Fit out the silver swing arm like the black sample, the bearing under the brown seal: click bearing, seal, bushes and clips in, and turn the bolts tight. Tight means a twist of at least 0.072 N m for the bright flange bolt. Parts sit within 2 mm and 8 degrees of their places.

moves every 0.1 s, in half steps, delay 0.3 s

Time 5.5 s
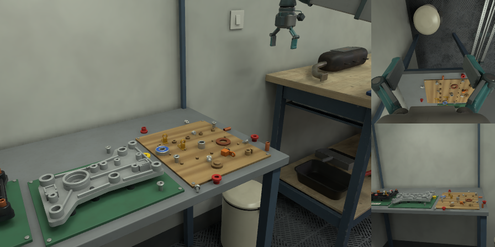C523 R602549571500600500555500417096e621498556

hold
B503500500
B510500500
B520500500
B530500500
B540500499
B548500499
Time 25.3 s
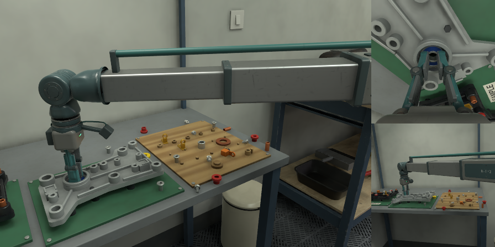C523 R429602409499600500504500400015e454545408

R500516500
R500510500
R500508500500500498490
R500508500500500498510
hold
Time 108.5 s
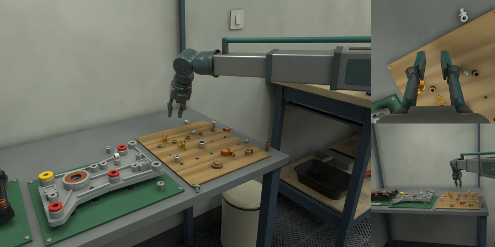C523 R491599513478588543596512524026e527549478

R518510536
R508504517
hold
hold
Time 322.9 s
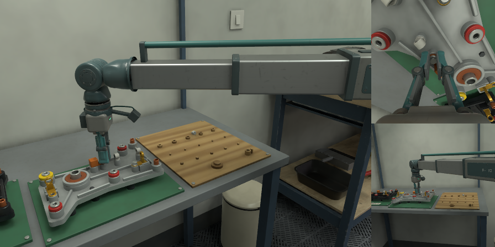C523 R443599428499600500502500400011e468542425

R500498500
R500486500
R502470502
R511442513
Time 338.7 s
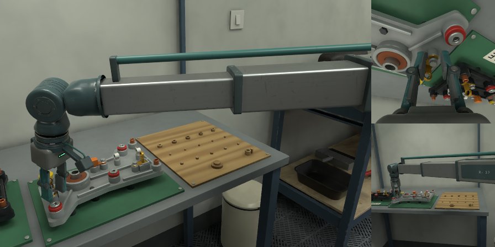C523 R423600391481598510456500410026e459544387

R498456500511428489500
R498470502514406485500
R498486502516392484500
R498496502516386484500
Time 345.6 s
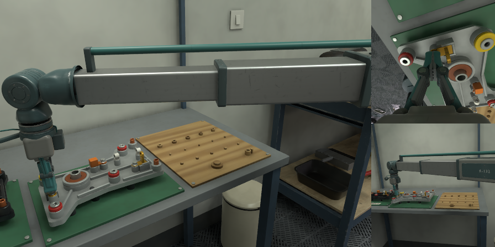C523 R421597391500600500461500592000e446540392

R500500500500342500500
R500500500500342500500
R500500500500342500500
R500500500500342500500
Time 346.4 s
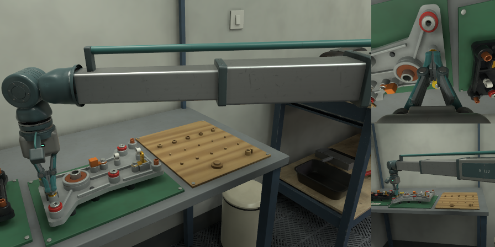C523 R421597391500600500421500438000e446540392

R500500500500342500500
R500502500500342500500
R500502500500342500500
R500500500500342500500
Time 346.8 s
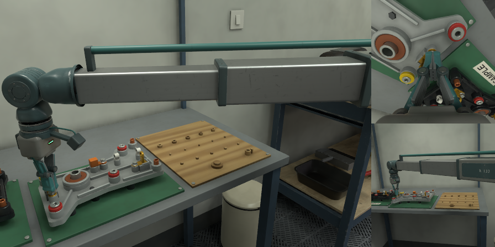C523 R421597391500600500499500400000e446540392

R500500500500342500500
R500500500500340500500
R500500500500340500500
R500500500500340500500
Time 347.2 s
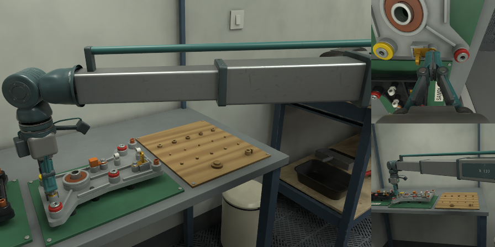C523 R421597391500600500569500428000e446540392

R500500500500342500500
R500500500500342500500
R500500500500342500500
R500500500500342500500
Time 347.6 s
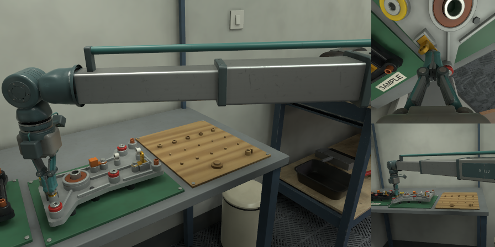C523 R421597391500600500598500520000e446540392

R500500500500350500500
R500506500500390500500
R500510500500446500500
R500510500500524500500
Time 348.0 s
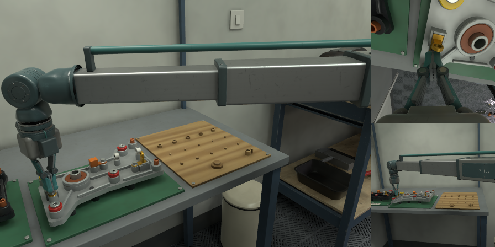C523 R421597391500600500556500583000e446540392

R500506500500590500500
R500508500500634500500
R500508500500654500500
R502508500500660500500
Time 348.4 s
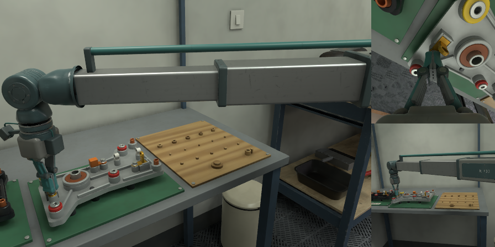C523 R421597391500600500534500594000e446540392

R502508500500660500500
R504508500500660500500
R504508500500662498500
R504508500500662498500
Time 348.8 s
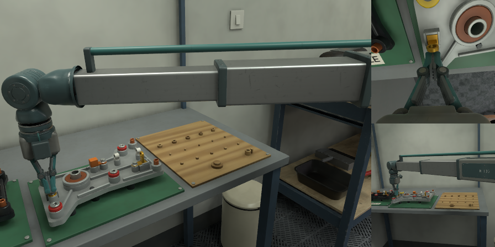C523 R421597391500600500592500539000e446540392

R502508500500662498500
R502508500500662500500
R502508498500662500500
R502508498500662500500
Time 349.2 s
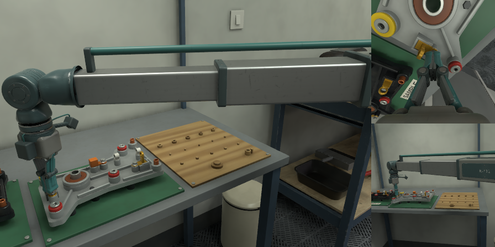C523 R421597392500600500588500453000e446540392

R502508498498662500500
R502508498498660500500
R502508498498660500500
R502508498498662498500
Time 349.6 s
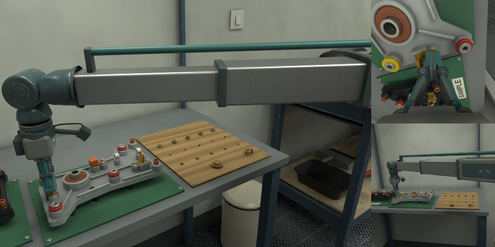C523 R421597392500600500507501400000e446540392

R502508498500662498500
R502508498500662498500
R504508498500662500500
R504508496498662500500
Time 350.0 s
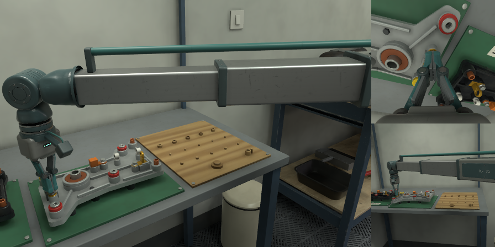C523 R421597392500600500435500424000e446540392

R504508496498662500500
R502508496498660500500
R502508498500660500500
R502508498500660500500
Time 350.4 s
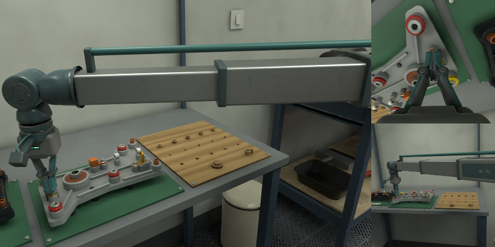C523 R421597392500600500400500503000e446540392

R502508498500654500500
R502508498500612498500
R502508498498564498500
hold
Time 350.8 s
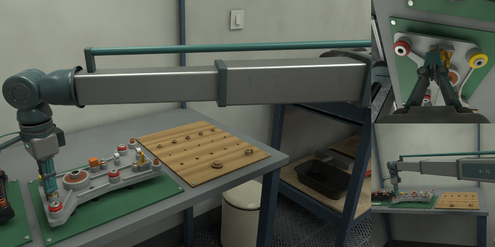C523 R421597392500600500439499579000e446540392

R500508498500510500500
hold
hold
hold
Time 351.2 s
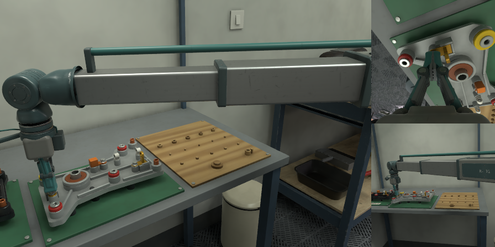C523 R421598392500600500472500596000e446540392

R500502498
R500498498498494500500
R500496498498452500500
R502496498500404500500
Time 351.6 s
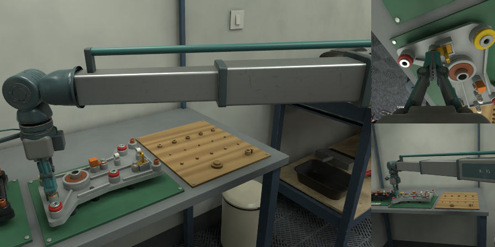C523 R421598392500600500473499596000e446540392

R502498500500366500500
R500500500500350500500
R500500500500344500500
R500500500500342500500
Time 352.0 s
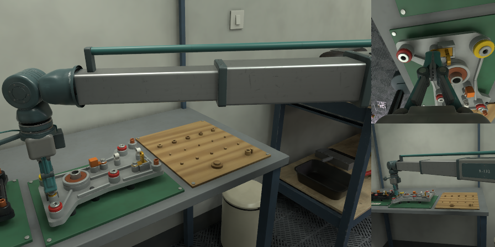C523 R421597391500600500445500583000e446540392

R500500500500342500500
R500500500500342500500
R500500500500340500500
R500500500500340500500
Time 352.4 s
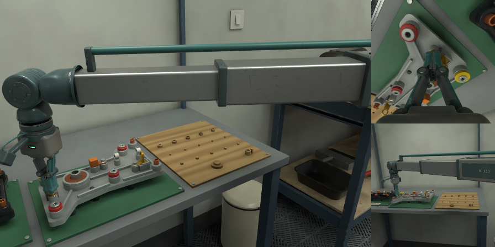C523 R421597391500600500401500511000e446540392

R500500500500340500500
R500500500500342500500
R500500500500342500500
R500500500500342500500
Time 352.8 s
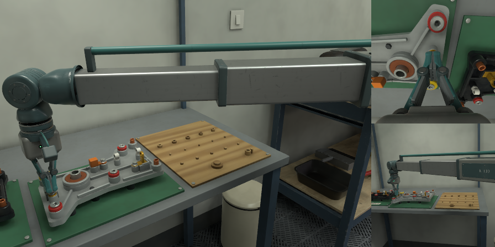C523 R421597391500600500437500422000e446540392

R500500500500342500500
R500500500500342500500
R500500500500342500500
R500500500500340500500
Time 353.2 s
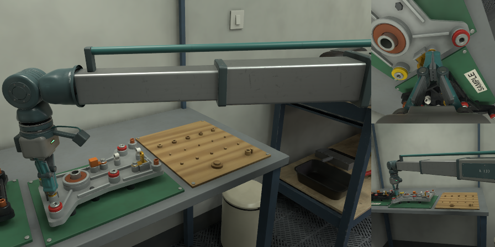C523 R421597391500600500510500400000e446540392

R500500500500340500500
R500500500500340500500
R500500500500342500500
R500500500500342500500
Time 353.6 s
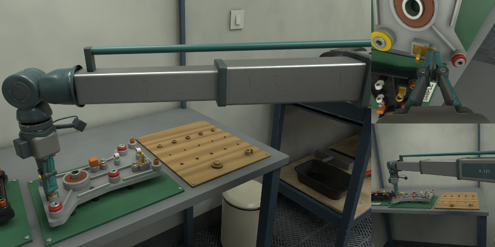C523 R421597391500600500589500455000e446540392

R500500500500342500500
R500500500500342500500
R500500500500342500500
R500502500500348500500
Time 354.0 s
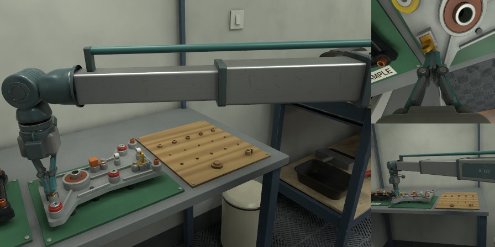C523 R421597391500600500595500530000e446540392

R500506500500390500500
R500510500500446500500
R500510500500526500500
R500508500500590500500
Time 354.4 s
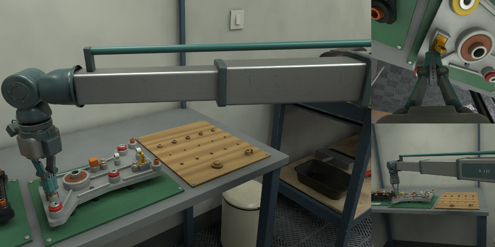C523 R421597391500600500538500592000e446540392

R500508500500634500500
R500508500500652500500
R500508500500660500500
R502508500500662500500
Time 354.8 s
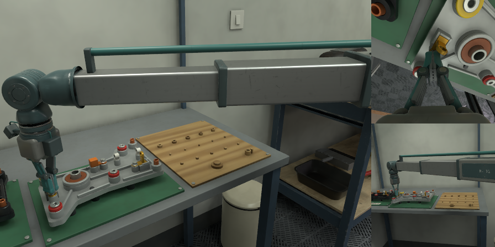C523 R421598391500600500558500581000e446540392

R502508500500662500500
R504508500500662500500
R504508500500660500500
R504508500498662500500
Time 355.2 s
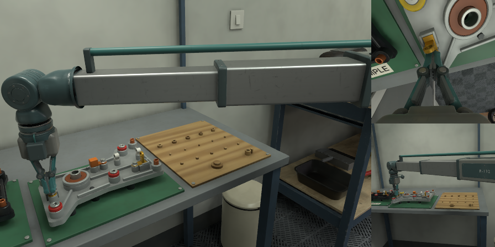C523 R421598391500600500600500506000e446540392

R502508500498662500500
R502508498498662498500
R502508498500662498500
R502508498500660498500
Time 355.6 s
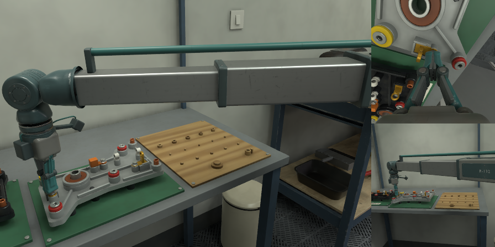C523 R421598392499600500575501434000e446540392

R504508498500660500500
R504508498500662500500
R502508498500662500500
R502508498498662500500
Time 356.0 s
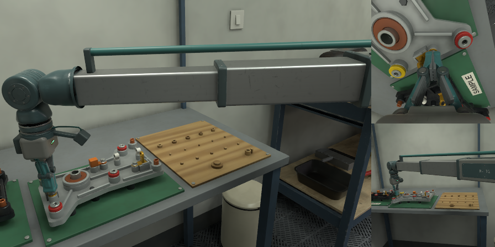C523 R421598392500600500496500400000e446541392

R502508496498662500500
R502508496498662500500
R502508496500662498500
R500508498500660498500
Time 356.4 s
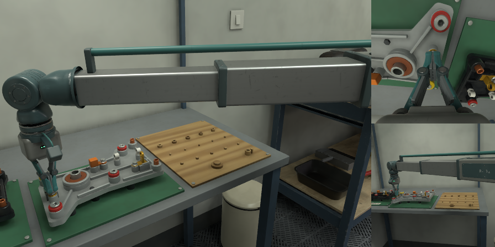C523 R421598392500600500420500440000e446541392

R500508498500660500500
R500508498500662500500
R500508498500662500500
R502508498498654500500
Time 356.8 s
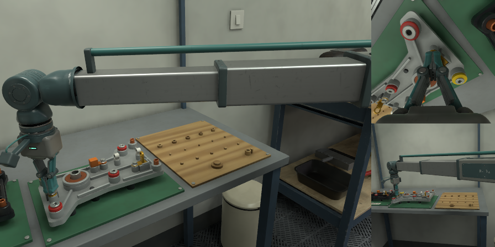C523 R421598392500600500403500524000e446541392

R502508498498612500500
hold
R502508498500526498500
hold
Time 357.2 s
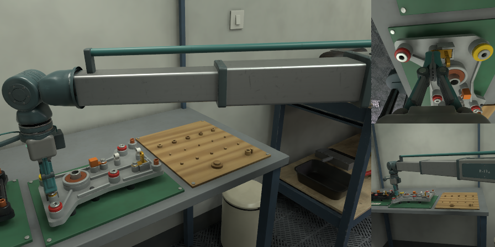C523 R421598392500600500456500590000e446541392

hold
hold
R502502498
R502498498498494500500
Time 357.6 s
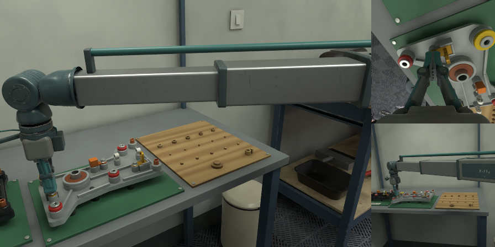C523 R421598392500600501473499596000e446541392

R502498498498452500500
R502498500498404500500
R500498500500366500500
R500498500500350500500
R500500500500344500500
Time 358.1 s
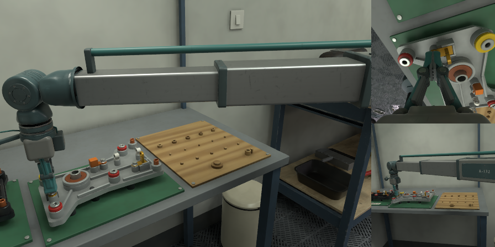C523 R421598391500600500460500592000e446541392

R500500500500342500500
R500500500500342500500
R500500500500342500500
R500500500500342500500
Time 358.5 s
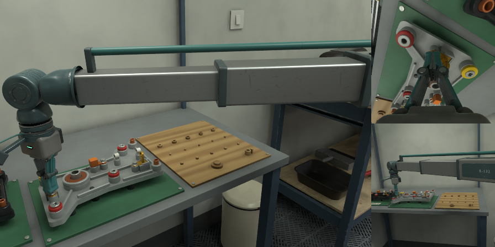C523 R421597391500600500406500533000e446540392

R500500500500340500500
R500500500500340500500
R500500500500340500500
R500500500500342500500
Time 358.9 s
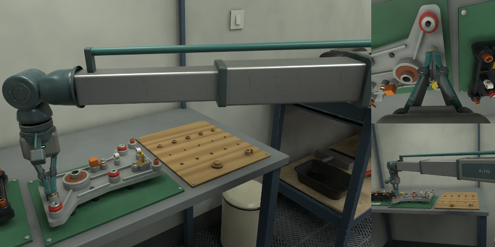C523 R421597391500600500415500448000e446540392

R500500500500342500500
R500500500500342500500
R500500500500342500500
R500500500500342500500
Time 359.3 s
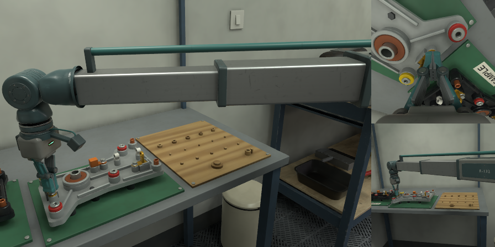C523 R421597391500600500488500401000e446540392

R500500500500342500500
R500500500500340500500
R500500500500340500500
R500500500500340500500
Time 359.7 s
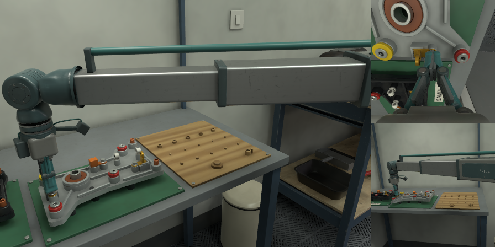C523 R421597391500600500569500428000e446540392

R500500500500342500500
R500500500500342500500
R500500500500342500500
R500500500500342500500
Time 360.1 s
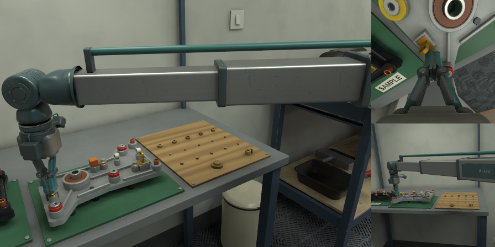C523 R421597391500600500600500509000e446540392

R500502500500350500500
R500506500500390500500
R500510500500446500500
R500510500500524500500
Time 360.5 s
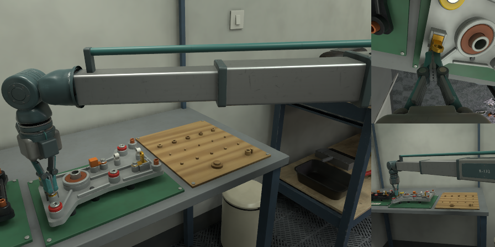C523 R421597391500600500556500583000e446540392

R500508500500590500500
R500508500500634500500
R500508500500654500500
R502508500500660500500
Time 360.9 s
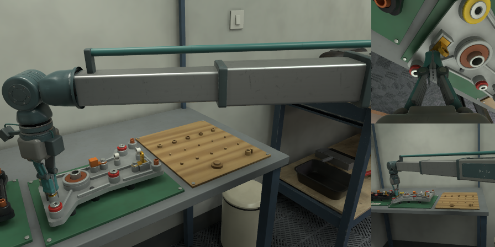C523 R421598391500600500534500594000e446541392

R502508500500662500500
R504508500498662500500
R504508500498662500500
R504508500498660500500
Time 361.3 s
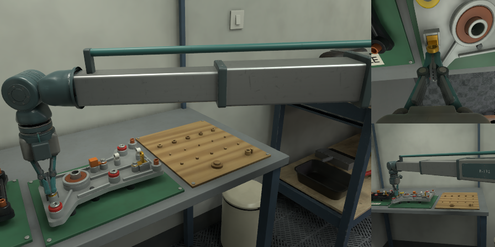C523 R421598391500600500592500539000e446541392

R502508500500660498500
R502508498500662498500
R502508498500662498500
R502508498500662500500
